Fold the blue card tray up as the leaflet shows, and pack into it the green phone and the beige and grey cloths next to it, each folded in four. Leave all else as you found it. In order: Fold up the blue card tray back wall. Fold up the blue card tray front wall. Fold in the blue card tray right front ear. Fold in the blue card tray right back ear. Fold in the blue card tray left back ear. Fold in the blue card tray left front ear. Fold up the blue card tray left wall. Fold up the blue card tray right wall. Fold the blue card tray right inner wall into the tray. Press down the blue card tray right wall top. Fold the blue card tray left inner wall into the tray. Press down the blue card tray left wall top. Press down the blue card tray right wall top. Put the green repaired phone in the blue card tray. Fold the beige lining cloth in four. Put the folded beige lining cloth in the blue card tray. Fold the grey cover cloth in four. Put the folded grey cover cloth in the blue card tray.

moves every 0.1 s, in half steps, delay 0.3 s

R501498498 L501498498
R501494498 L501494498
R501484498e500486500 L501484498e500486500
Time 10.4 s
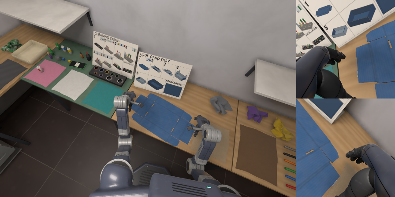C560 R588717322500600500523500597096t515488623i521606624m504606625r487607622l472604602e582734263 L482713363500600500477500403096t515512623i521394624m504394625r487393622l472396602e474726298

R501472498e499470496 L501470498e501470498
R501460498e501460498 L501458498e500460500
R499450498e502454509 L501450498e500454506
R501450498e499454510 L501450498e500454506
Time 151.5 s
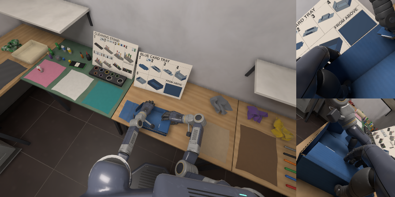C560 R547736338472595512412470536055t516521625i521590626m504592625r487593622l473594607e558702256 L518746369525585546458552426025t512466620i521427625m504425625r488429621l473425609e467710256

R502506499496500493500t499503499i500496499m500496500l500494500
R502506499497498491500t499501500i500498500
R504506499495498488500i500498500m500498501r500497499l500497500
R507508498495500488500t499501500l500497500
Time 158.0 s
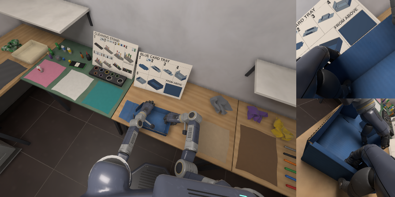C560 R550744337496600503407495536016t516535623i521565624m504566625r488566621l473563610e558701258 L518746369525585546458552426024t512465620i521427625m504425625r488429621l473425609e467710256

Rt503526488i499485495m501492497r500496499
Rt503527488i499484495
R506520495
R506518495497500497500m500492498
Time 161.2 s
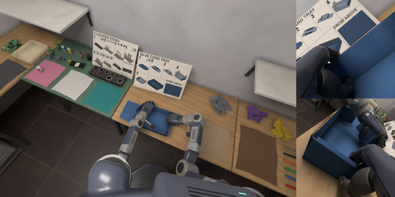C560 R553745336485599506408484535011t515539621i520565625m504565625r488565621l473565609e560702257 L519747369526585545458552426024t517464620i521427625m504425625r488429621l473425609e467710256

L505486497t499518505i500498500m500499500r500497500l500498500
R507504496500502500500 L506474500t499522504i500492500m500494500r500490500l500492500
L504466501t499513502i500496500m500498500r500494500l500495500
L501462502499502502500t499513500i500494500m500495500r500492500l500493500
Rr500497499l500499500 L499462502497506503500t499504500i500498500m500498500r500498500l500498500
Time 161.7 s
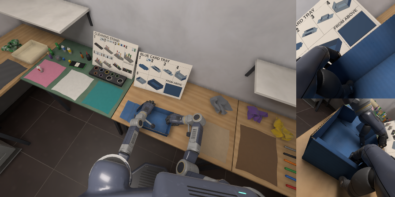C560 R553745336485599506408484535011t515538622i520564625m504565625r488565621l473564609e560702257 L519745369526586545458551425030t516471622i521427625m504425625r488428621l473425609e467711255

L496454501495510503500t500502500r500498500
L489446501494512505500t500497500r500502500l500502500
L485454502494518507500t500492500i500503501m500502500e466490538
L480466502494524507500t500496500m500503500r500503500l500503500
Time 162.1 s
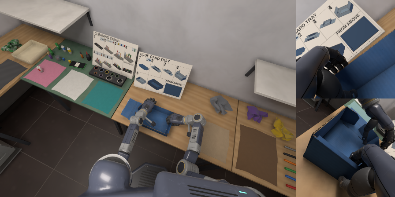C560 R554745336485599506408484535011t516538622i520564625m504564624r488564621l473563609e560702257 L520736370526587542454549426054t515488624i521420625m504420625r488419621l473417609e466710258

L475476499494528507500t500494500i500504500m500502500r500504500l500503500
L473480494494528507500t501484497i500509498m500505499r500506500l500506500
L467482490494528507500t500497500i500505500m500505500
L466484488492528506500t500498500i500504500r500505500l500505500
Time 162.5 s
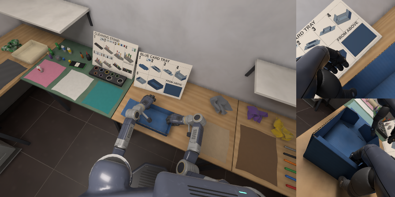C560 R554745336485599506408484535011t516538622i520564625m504564624r488564621l473563609e560703257 L516727370527590534441544432046t515483624i521422626m504422625r488421622l473420609e458708266

L464486487492528506500i500502501m500504501r500504500l500504500
L462490488494528507500t500498500i500505500m500504500r500505500l500505500
Rt501522490r500498500l499499500 L462494488494528507500t500497500m500505500r500504500
L464494489494528507500i500505500m500505500r500505500l500505500
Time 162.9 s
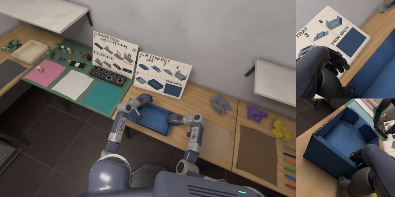C560 R554745336485599506408484535011t516538622i520564625m504564624r488564621l473563609e560703256 L508724368529593523426537444034t515476624i521428625m504426625r488428622l473426609e451703273

L464496489495528509500t500497500i500504500m500505500r500504500l500504500
Ri500482493r500497499 L464498489497528510500t500497500i500505500m500505500r500505500l500505500
L462502487497528510500t500497500i500505500m500505500r500504500l500505500
L462504487497528510500t500497500i500505500m500505500r500505500l500505500
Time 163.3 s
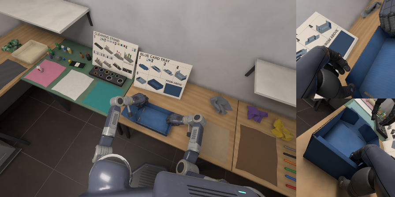C560 R554745336485599506408484535011t516538622i520564625m504564624r487564621l472563609e560703256 L501723365528595514415532458027t515474624i521433625m504432625r488432622l473430609e446700277

L462504487499528510500t500497500i500504500m500505500r500504500l500504500
Rt501522490l501500500 L463504485499528510500t500496500i500505500m500505500r500505500l500505500
L465508485497528510500m500504500e480470525
L469510486497528510500t500496500m500503500r500503500
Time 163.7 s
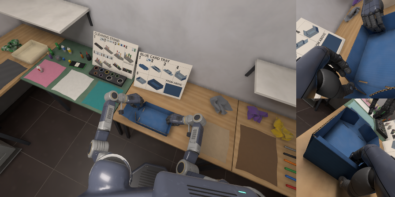C560 R554745336485599506408484535011t516538622i520564624m504564624r487564621l472562609e560703256 L492723363524597507406525477018t515471624i521439625m504438625r488438622l473436609e442694283

L476514489499528510500t500496500
L484520491499526510500t500496500
L490540493499524510500t500498499i500502499m500501499
L494556492500520508500t500492497i500505498m500503499
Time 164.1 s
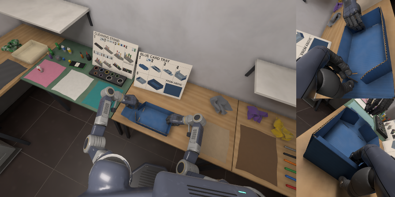C560 R554745336485599506408484535011t516538622i520564624m504564624r487564621l473563609e560703256 L483726359517599500401517501008t516466624i521444625m504443625r488443622l473441609e438688289

L498552493500516506500t500499500i500501500m500501500
L500538494503510505500t500493498i500503499m500502499
L501518496501504502500t501488496i499506498m500503499
Lt502485494i499508497m500503498
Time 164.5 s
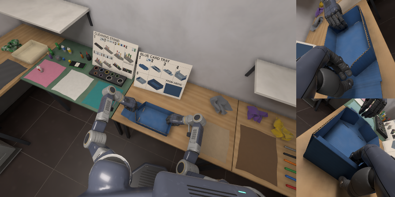C560 R554745336485599506408484535011t516538622i520564624m504564624r487564621l473563609e560703256 L480734358511599498402511516002t516462623i521446625m504445625r488444622l473441609e439686292

L502498499t501490496i499506497m500502499
Rt500521491l499499500 Lt500506503i500497501m500497502
Lt500507503m500496502
hold
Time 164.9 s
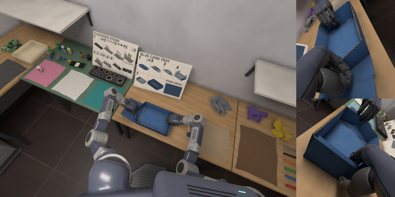C560 R554745336485599506408484535011t516538622i520564624m504564624r487564621l473563609e560703256 L480739357509600498403509521000t515456622i521447625m504448624r488444622l473441609e440686293

hold
hold
hold
L513498498502506501500
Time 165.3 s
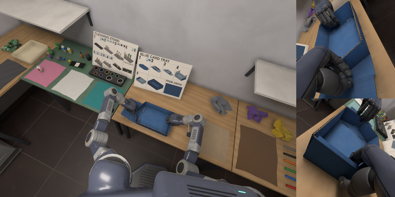C560 R554745336485599506408484535011t516538622i520564624m504564624r487563621l472563609e560703256 L480739357509600498403509521003t515462624i521444625m504444625r488444622l473441609e440686293

L526498497501510502500
Rl500501500 L530498497499512502500
L528500498500510500500
L525500499502510501500
Rl501499500 L526500497501510502500l499500500
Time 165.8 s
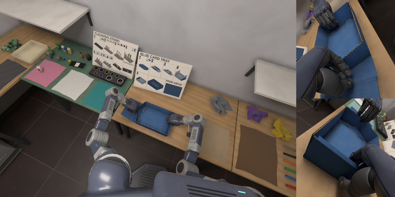C560 R554745336485599506408484536011t516538622i520564624m504564624r487563621l472563609e560703256 L483739357507600498404508526003t515462624i521444625m504444625r488444622l473441609e442686295

L528500498499512502500
L525498499500510500500
L517498499500506500500
hold
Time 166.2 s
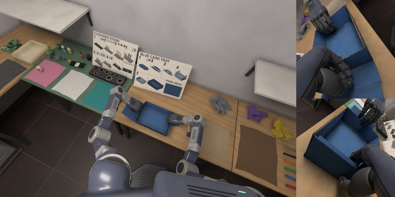C560 R554745336485599506408484536011t516538622i520564624m504564624r487563621l472563609e560703256 L489739357507600498406507533003t515462624i521444625m504444625r488444622l473442609e445685298

Ll500498501
hold
L501496498t500496500i500504500m500504500r500504500l500503500
L500488500t500495500i500505500m500505500r500505500l500505500
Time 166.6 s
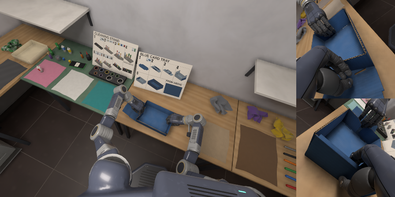C560 R554745336485599506408484536010t516539622i519564624m504563624r487562621l473562609e560703256 L491739357506600497407507537003t515462624i521444625m504444625r488443622l472442609e446685299

L500478500t500495500i500505500m500505500r500506500e492488506
L500468500t501491497i500506498m500502499
L502462501t502479491i499512495m500505497
Rt499521491i501481493m501491496r500499500 L519460491t504469485i498518492m500508496
L537462480500498500500t505467482i498520490m501509495
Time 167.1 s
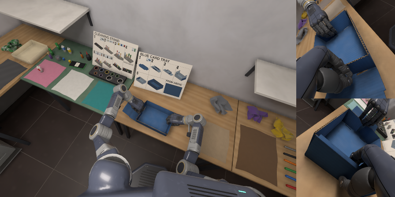C560 R554745336485599506408484536010t516539622i519564624m504563624r487562621l473562609e560703256 L491736358506600497407507537000t515459625i521447626m504449625r488448622l472447609e445683300

L547476475500496500500m501508496
R499504496 L551490476t504477487i496517492m501507496
L554500472499498502500t505474485i497519491m500508496
L557504471501496502500t505475485i497519491
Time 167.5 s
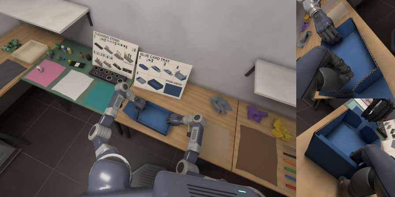C560 R554745336485599506408484536010t516539622i521564624m505563624r487562621l473562609e560703256 L498728355506600497407507536000t514451622i522449626m504450624r488449622l472447609e445684299

L557508471t505476487i498518492m501507497e512514493
L554510472500498500500t505478488i498518492e511510497
L552512474500498500500t505479489
L549514477502498501500t505481490i499517492m501506496
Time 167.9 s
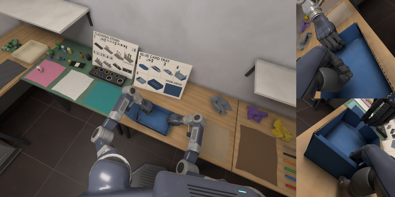C560 R554745336485599506408484536009t516539622i521563624m505563624r487562621l473562609e560703256 L510729349505600498406505534000t513450622i521448626m503450625r488449622l472447609e448688297

L546520478501496502500t504482491i497515494m501506497
L541528481t504480490i496514494
L535534481500496500500t504476486i495515493m501508496
L528538483502496501500t504482491i496513494m500507497
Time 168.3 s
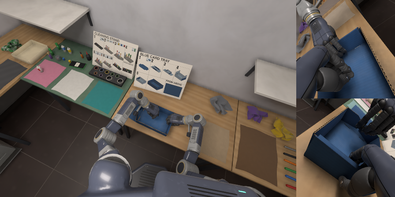C560 R554745336485599506408484536009t516539622i521563624m505563624r487562621l473562609e560703256 L520732345504600498405505532000t515450622i525451625m504450625r488449622l472447609e450690296

L521530487i495511495
L513522491500498500500i498513494
L508530494t506486494i501510496m502507497
L504540495t506487494i501509496
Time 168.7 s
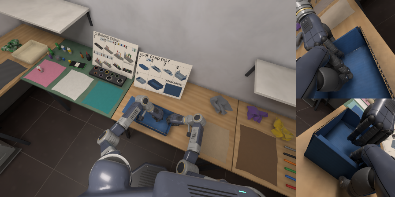C560 R554745336485599506408484536009t516539622i521563624m505563624r487562621l473562609e560703256 L527739341503600499405503530000t512449621i519451625m503448625r488449622l472447609e454693294

L501536496t506487494
L501526498
L499528498t505481490i499513494m501508497
Rt499520491m500492496r501498500 L498538499t506479488i498514493m501508496
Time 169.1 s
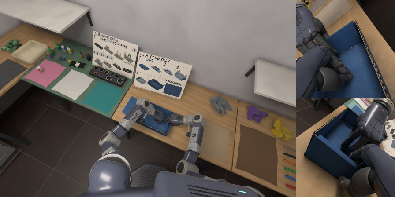C560 R554745336485599506408484536009t516539622i521563624m505563624r487562621l473562609e560703256 L529747340504600498404504529000t513449621i521452625m503449625r488449622l472447609e456695292

Lt506479489i499513494m501508497
L496538501t507478488
Li498512494
Lt506480490i499511495m502506498
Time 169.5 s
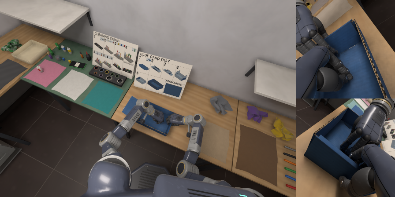C560 R554745336486599507408484536009t515539622i521563624m505563624r488562621l473562609e560702257 L529747340505600499404505529000t512449621i520454624m503450624r488449622l472447609e457695292

Li498510495
L493538496
Lt507478488i500512494m502508497
Lm501508497
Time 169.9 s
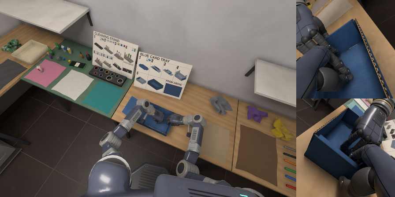C560 R554745336485599507408484536009t515539622i521563624m505563624r488562621l473562609e560702257 L529747341505600499404505529000t512449621i519454624m503449624r488449622l472447609e457695292

Lt506477487i498512494m501508497
hold
L492538491498502506500
hold
Lt505476486
Rt500520491m500493497r500497499
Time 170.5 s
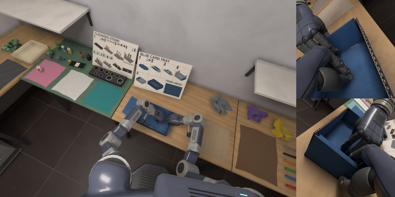C560 R554745336485599507408484536009t515539622i521563624m505563624r488562621l473562609e560703257 L530747341505600500404505528000t514449621i522455624m505450624r488449622l472447609e457695292

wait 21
Rt501520491i499481492
hold
hold
hold
hold
hold
hold
R504502495
R506500493
R508498494 Lm500509496
R511496493
R513494491
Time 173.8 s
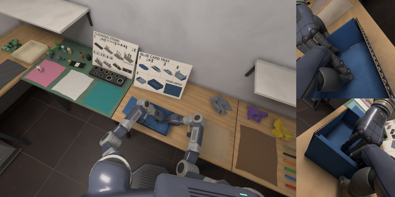C560 R554745336485599507408484536009t516540621i521563624m505563624r488562621l473562609e560703257 L530747341505600500404505529000t514449621i522455624m505450624r488449622l472447609e457695292

R514492489t501517493i499480492r500496499 Lt505478488m501508497
R515490492 L490538493t505479488i498511494
R516488494i499479491
Rt503520489i499484494m500493497 Lt506479488i498512494
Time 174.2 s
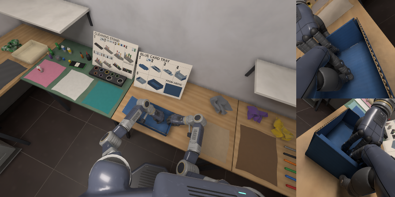C560 R554745335485599506408484535008t516541621i521564625m505564624r488562621l473562609e560703256 L530747341505600499404505529000t513448621i522455624m503450624r488449622l472447609e457696292

Lt507476486i499514493
Ri500483494
Rt502518491r501494498
Rt502517491i500481494
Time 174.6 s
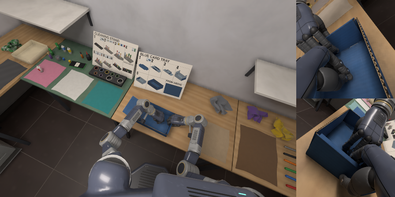C560 R555744334485599506408484535007t516543621i520566625m504565625r487563622l473563609e561703256 L530747340505600499404505529000t512448621i520454624m503449624r488449622l472447609e457695292

Rl500499499 Lm502509497
Rt502519490i499478493m500488496l500497499
Rl500498499
Rl500499500 L489540495m501510496
Rt502520490 L489544495
L491550495e503502497
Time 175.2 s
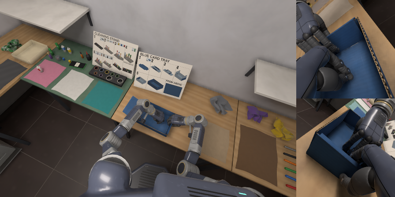C560 R555744334485599506408484535007t516544620i520566626m504565625r488563622l473562609e561703256 L530747341505600499404505529000t513447621i521454624m504449624r488449622l472447609e457695292

Rl501498500 L491556495t506479487i498512494m502508497e503502497
Rr500495498l500499500 L489562497t506479488
R513490500
R501502502500500500500 L501502502500500500500t506477486i498511494
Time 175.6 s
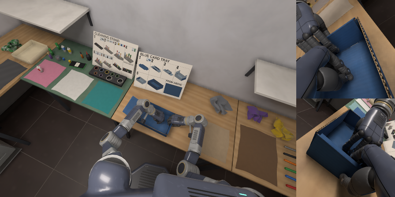C560 R555744334485599506408484535006t516544621i520565626m504564625r488563622l473563609e561703256 L530747340506600499404506529000t513447621i521455623m502450623r488450622l472447609e457695292

Rl500498500 Lt505485492i498507497m501505499r500499500l500499500
Rt502521489i500481493m501491497 Lt503501500i499499500m501501500r500497500l500497500
Rr500497499l500498500 Lt502512503i500493501m501497501r500496500l500496500
Lt502513504i501491502m501496501
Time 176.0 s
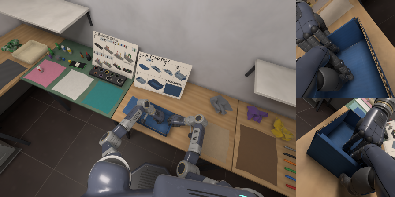C560 R555745334485599506407484535006t516543621i520564626m504563625r487562621l472562609e561703256 L530747341506600499404506529000t513447621i521454624m503449625r488450622l472447609e457695293

Rt502517492i501486495m500493497r500498499 L499506496t502512504i500492502
Rt500506498i500495499m500498499r500499500l501500500 L499512496i500493502
Rt500499500i500501500m500501500r500501500l500501500 L499522496
R501504496497504497500t500498500i499502500m500502500r500502500l500503500 L499530496
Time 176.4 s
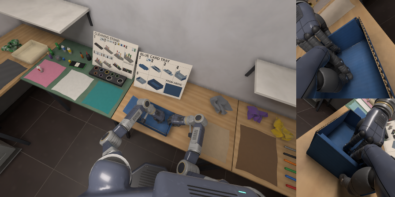C560 R555744334485599506407484535006t516543621i520564626m505563625r487562621l472561609e561703256 L531747341506600499404506528000t513449620i521453623m503448624r488446622l472443609e457695292

R501506496496506493500 L499536496
R501510498495508490500 L497538497
R501512498495508490500 L497538497i500491504
R501512498495506490500m500498499 Li500490504
